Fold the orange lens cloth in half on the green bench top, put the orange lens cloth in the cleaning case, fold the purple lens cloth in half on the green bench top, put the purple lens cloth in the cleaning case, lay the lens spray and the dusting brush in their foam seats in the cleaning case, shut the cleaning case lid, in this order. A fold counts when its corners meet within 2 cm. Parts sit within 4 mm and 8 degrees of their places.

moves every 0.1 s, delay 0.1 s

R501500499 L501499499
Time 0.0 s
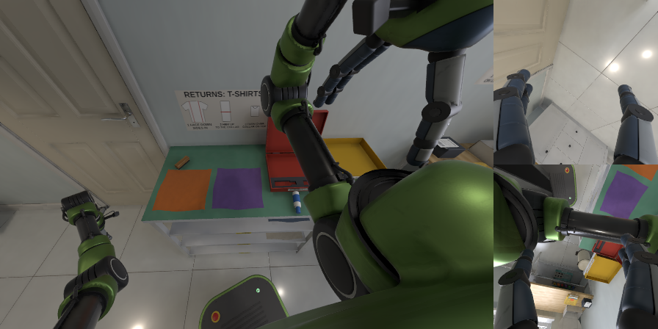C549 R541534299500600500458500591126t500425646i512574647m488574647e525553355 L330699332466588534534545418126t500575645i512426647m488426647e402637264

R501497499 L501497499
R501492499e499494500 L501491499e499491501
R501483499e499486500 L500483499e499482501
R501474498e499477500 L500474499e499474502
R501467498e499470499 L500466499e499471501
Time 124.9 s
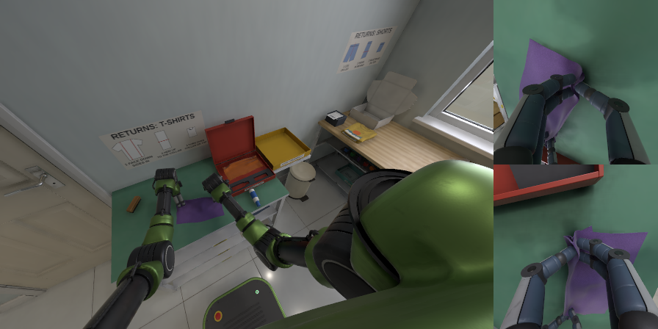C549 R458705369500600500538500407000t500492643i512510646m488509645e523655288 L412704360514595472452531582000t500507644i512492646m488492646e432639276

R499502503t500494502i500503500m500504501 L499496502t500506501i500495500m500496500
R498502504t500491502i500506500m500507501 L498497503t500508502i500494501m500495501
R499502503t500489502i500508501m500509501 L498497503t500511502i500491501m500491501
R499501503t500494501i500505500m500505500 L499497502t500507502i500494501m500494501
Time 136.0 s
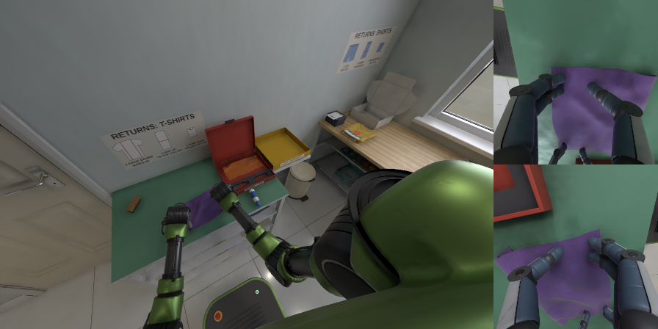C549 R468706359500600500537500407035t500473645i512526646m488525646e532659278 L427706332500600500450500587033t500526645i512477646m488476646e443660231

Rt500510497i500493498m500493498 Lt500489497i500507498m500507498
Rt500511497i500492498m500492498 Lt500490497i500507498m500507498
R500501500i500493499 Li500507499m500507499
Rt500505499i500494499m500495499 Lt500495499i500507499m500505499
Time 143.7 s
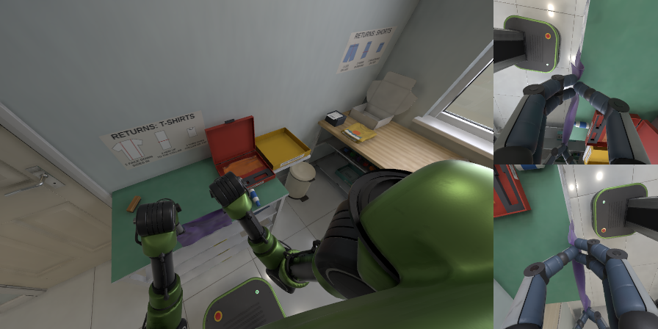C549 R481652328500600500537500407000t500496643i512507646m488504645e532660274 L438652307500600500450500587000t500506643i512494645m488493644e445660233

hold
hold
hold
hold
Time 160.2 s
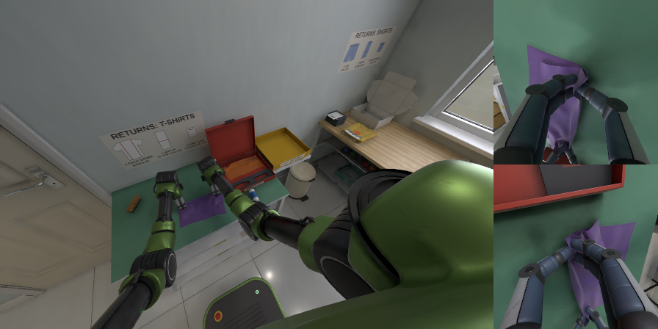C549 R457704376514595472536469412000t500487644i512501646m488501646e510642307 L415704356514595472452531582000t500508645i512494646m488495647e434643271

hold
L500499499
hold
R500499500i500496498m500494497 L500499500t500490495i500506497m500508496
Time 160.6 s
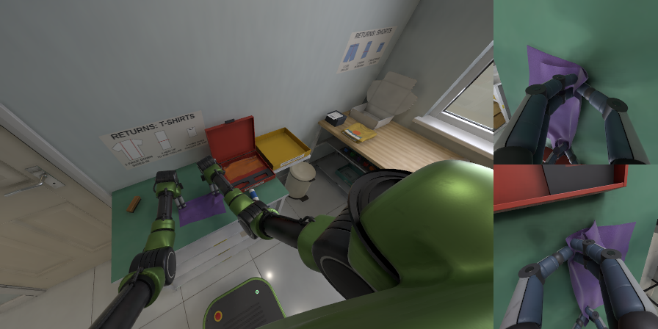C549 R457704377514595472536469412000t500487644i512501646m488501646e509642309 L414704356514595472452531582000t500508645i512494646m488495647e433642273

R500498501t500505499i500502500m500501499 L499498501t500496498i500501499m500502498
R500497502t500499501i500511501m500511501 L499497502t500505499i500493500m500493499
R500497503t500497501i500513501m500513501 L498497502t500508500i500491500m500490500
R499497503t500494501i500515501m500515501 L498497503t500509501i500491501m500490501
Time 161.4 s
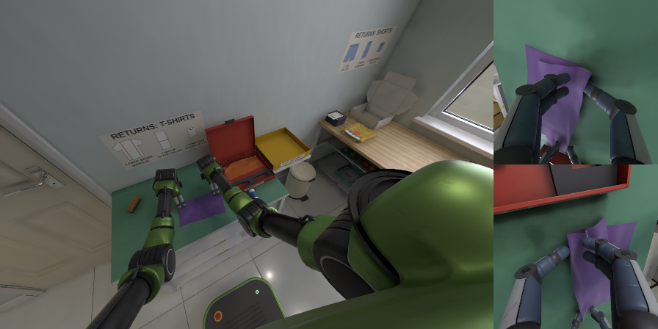C549 R456703379514595472536469412020t500481645i512518646m488518647e508640310 L414703358514595472452531582020t500519645i512483646m488482646e433641274

R499497503 L499497502m500496500
R499497503t500496500i500504500m500504500 L499497502t500503500i500496500m500496500
R498497503 L498497502t500502500
R499496502501500500500 L499496502501500501500
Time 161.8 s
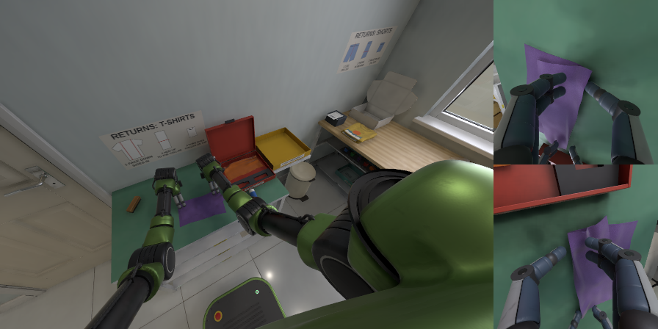C549 R456703380514595472536469412029t500476645i512522646m488523647e508639311 L413703359514595472452531582029t500523645i512477647m488477647e432640275

R500494501503500501500 L499494501503500502500
R500493499505500502500 L500492500505500502500
R501491498506500503500 L501491499506500503500
R501490498507500504500 L501490498507500503500
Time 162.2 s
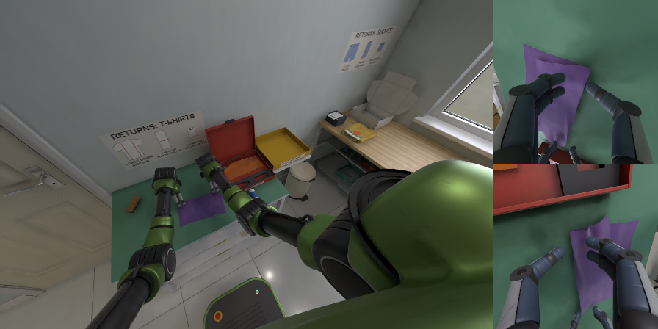C549 R455701380512596475536472411031t500475645i512523647m488523647e508640310 L413701360512596475452527583031t500524645i512477646m488476647e433640274

R501490498507500504500 L501490498507500504500
R502489496508500504500t500498500i500503500m500503500 L502489496508500504500t500503500i500497500m500498500
R504486493509500504500 L504487493509500505500
R505484489510500505500t500498500i500502500m500502500 L506484489510500505500i500498500m500498500
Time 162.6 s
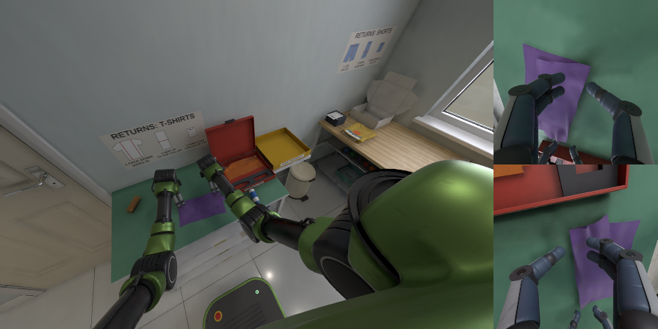C549 R456698380508598483537481409033t500474645i512525647m488525647e511644306 L413698359508598483451519585033t500525645i512475647m488476647e434644270

R507482485511500506500 L507482486511500506500
R507483485511500506500 L508482485511500505500
R507485486510500505500 L507485486510500505500
R505489490507500504500 L505489490507500503500
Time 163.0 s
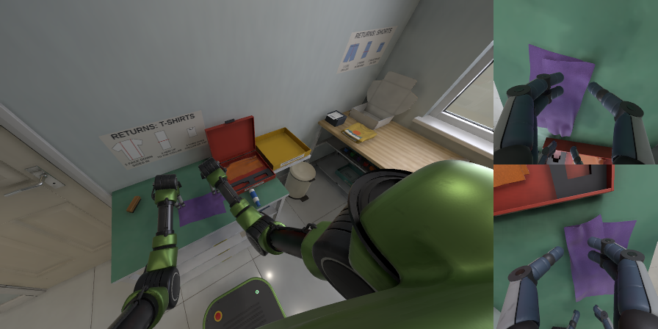C549 R457693377502600495538495407036t500473645i512526647m488526647e516650298 L415693356502600495450505586036t500527645i512474647m488474647e437650261

R503493494504500502500 L503494494504500502500
hold
hold
L500499499
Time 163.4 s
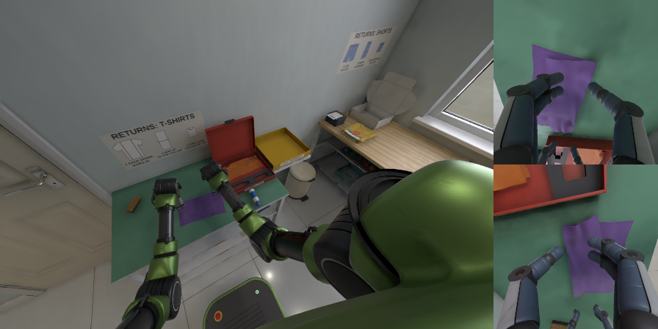C549 R458691375500600500538500407036t500473645i512526647m488526647e519653294 L415691354500600500450500587036t500527645i512474647m488474647e438653256

hold
R501499499
hold
R501501500502500501500t500495500i500505500m500505500 L501501498501499501500t500505500i500495500m500495500
R502502500504500502500 L502502497504497503500
R503505500508500504500 L503505495507494505500
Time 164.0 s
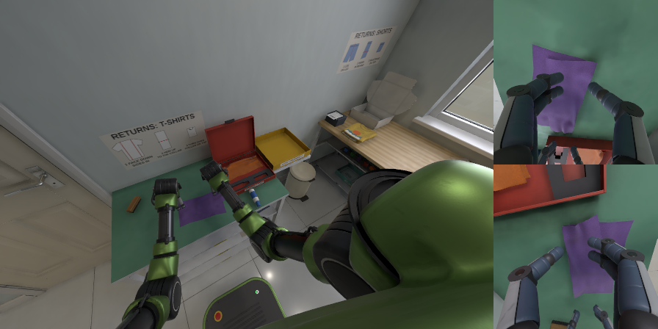C549 R458691375500600500538500407037t500472646i512526647m488526647e520653294 L415691354500600500450500586037t500528646i512473647m488474647e438653255

R504508500512500506500 L504507493511491508500
R506511501516500508500 L505510490515489510500
R507513501519500510500 L506513488518486512500
R507515502520500510500 L506516488519486512500
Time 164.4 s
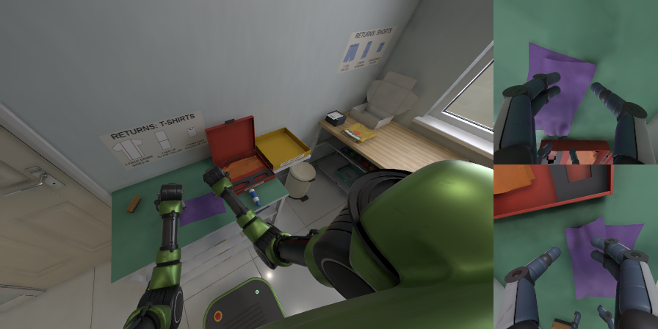C549 R459693376495599511537512408045t500468646i512531647m488531647e524655288 L416693353493599510443488581045t500532646i512469647m488469647e441656248

R506518501518500509500 L506518490517487512500
R504520501514500507500 L504520492513491509500
R502522500 L503521495
R501518499 L501518498
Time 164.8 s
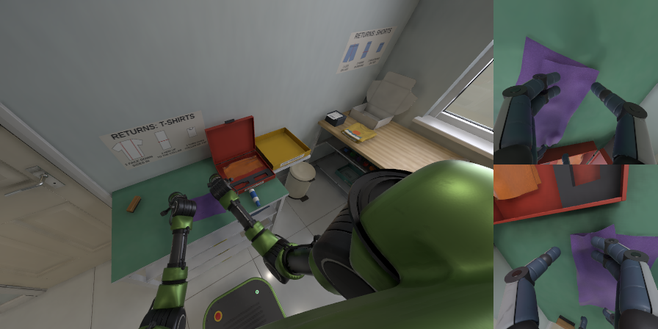C549 R460698377485594530535534413046t500468646i512531647m488531647e531659280 L417698350478594526435466568046t500532646i512469647m488469647e444659238

R500511499 L501511499502499501500
R501505499
hold
L500500499
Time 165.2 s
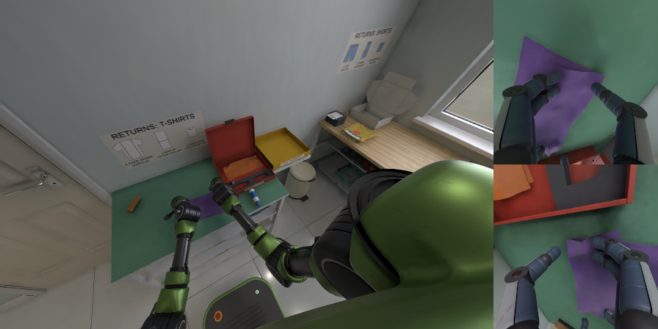C549 R461703377484593533534537414045t500468646i512531646m488531647e533659278 L418703350476593529435462566045t500532646i512470646m488469647e444659236

Ri500501500
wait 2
Li500498501
R501500498m500501500 L500501499
R502500493501502500500i500502501 L500501497500502500500
R504500487501504500500 L500501494500504500500
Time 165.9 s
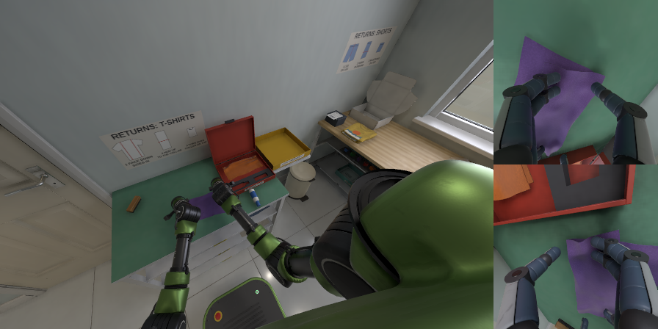C549 R461703377484593533534537414045t500468646i512530646m488530647e532659278 L417703350476593529435462566045t500532646i512470647m488469647e444659236

R506500479500507500500 L500501490500507500500
R507500473500509500500 L500501486500509500500
R508500469500511500500i500504501m500502500 L500501485500511500500i500496500
R509500468500511500500 L500501484500511500500m500499500
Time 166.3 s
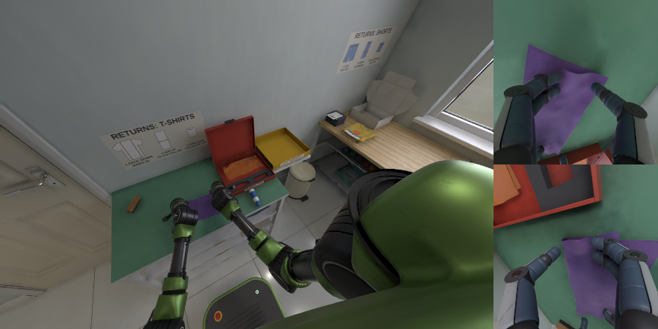C549 R462703371486593535528537412044t500468646i512529647m488530647e535660274 L417703347478593530439463570044t500532646i512471647m488470647e444660232

R509500468500511500500 L500501484500511500500
R509500469500511500500i500505501m500501500 L500501485500511500500i500495501
R508500471500510500500i500505500 L500500486500510500500
R507500476500509500500m500499500 L500500488500508500500m500498500
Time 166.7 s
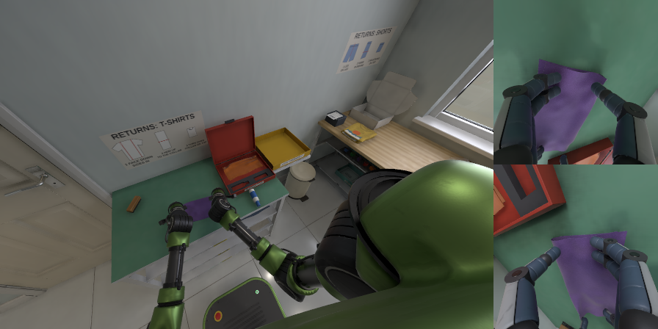C549 R465703362490593536517538409045t500468646i512529647m488531647e539661269 L417703343482593533448463577045t500532646i512471646m488470646e444661226

R505500483i500505500m500499500 Li500494501
R503499491i500505501 L500500495500503500500
R501493496m500501500 L501494498i500494501
R500485500499500500500t500504500i500499501m500496500 L501486499t500496500i500501501m500503500
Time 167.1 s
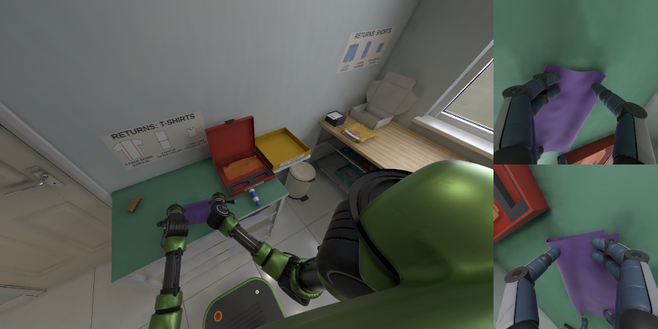C549 R466703357492593537511538408045t500468646i512531646m488530646e541661267 L417703341484593534453463580046t500532646i512470646m488469646e444661222

R498478506495497498500t500503500i500498500m500498500 L501478503496500498500t500497499i500502500m500502500
R495474513491494497500t500506499i500493499m500495500 L500474508491500496500t500494499i500507499m500505500
R491476521485489494500t500501500i500498499m500500501 L500475513485500493500t500499500i500502499m500500501
R488481526481486493500t500504499i500496499m500497499 L500480517481500491500t500496500i500503500m500503500
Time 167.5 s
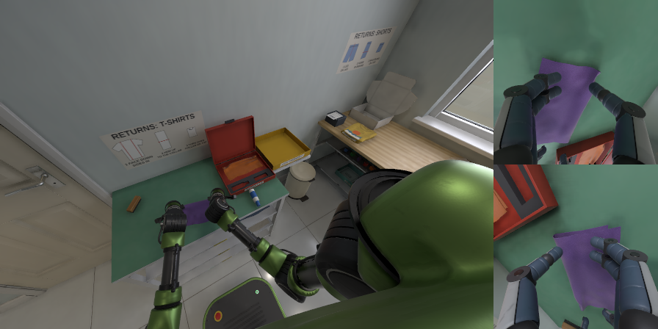C548 R466697359493595531515532406039t500472645i512529647m488527646e539661269 L417697342486595529452468582039t500528645i512472646m488472646e444661225

R487485528479485493500t500500501i500498500m500499500 L501485518480500490500t500500501
R488487526480486493500t500503499i500497500m500497499 L501487517481500490500t500497500i500503500m500504499
R491489521484489495500t500506498i500495499m500494499 L501489513485500492500t500501500i500501500m500501500
R494491515488491496500t500499500i500499500m500500501 L501491509489500494500
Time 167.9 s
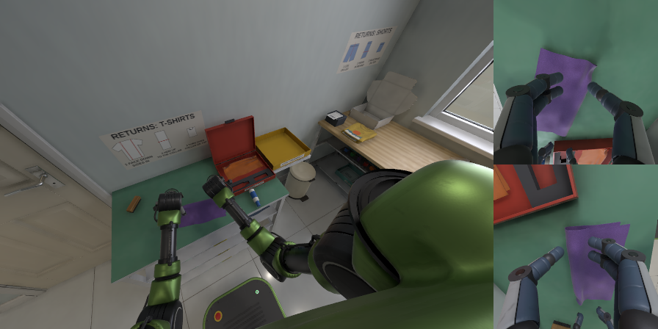C549 R462693366498600509531509405034t500474645i512526646m488525646e528658281 L418693347496600508450491586035t500526645i512474646m488474646e441658241

R497494508m500501501 L500494504493500496500
Ri500502501
R500498501499499500500 L500498500
R500499500
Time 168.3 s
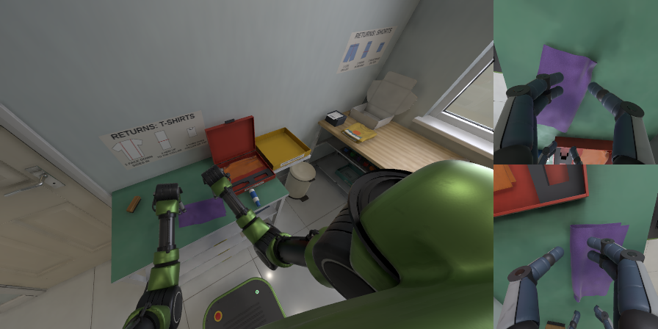C549 R461691369500600501537500407035t500473645i512525646m488525647e523655289 L418691348500600500450500586036t500527645i512474646m488474647e440655250

hold
hold
R499504499500502500500t500501500i500499500m500498500 L498504503500502500500t500499500i500501500m500501500
R497510498500504500500t500505499i500496499m500495499 L495510506500505500500t500496499i500503499m500504499
R495519498500507500500t500501500i500499500m500498500 L491519511500508500500t500499500i500501500m500501500
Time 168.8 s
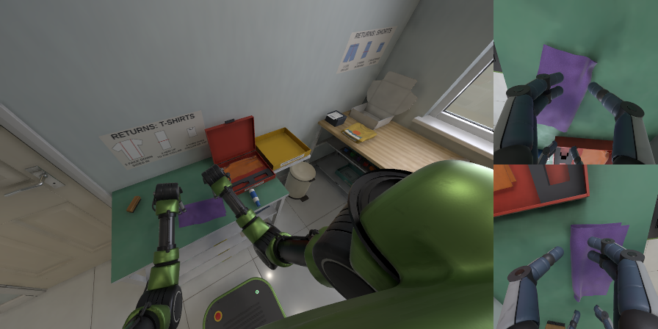C549 R461691370500600500537500407035t500473645i512526647m488525647e523655289 L418691349500600500450500587036t500527645i512474646m488474647e440655250

R494526498500509500500t500505499i500496499m500495499 L489525514500509500500t500496499i500504499m500504499
R495529498500509500500t500501500i500499500m500499500 L490529514501508500500t500499501i500502501m500501501
R496529498500507500500t500504499i500496499m500497499 L492528510501506500500t500498500i500501500m500502500
R498525498t500499501i500500501m500502501 L496525505501504500500t500500501i500500501m500500501
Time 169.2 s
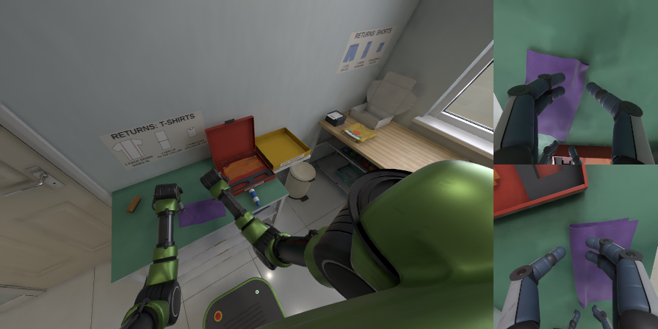C549 R459698369500600500529500404028t500477645i512523646m488521646e522655289 L415698353500600499458501591030t500524645i512477646m488477646e438654253

R499520498 L498520502
R500513499m500503501 L500513500
hold
hold
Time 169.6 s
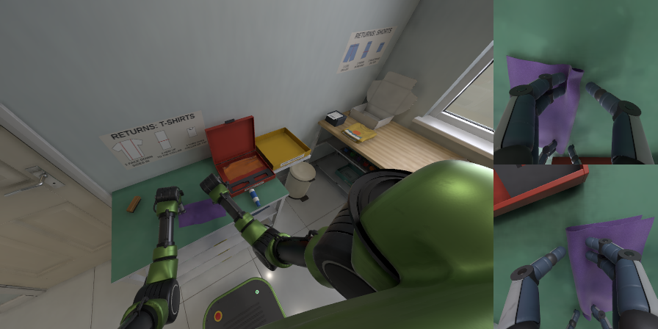C549 R458705369500600500526500403029t500476645i512523647m488522647e522655288 L414705355500600500461500592030t500524646i512477647m488477647e438654253

Rm500501500
Ri500501500
Lm500499500
Rm500501500
Lm500499499
R501501499t500502500i500499500m500499500 L501502499t500498499i500501499m500502499
R501501497t500506498i500497499m500496499 L501502498t500494498i500504499m500505499
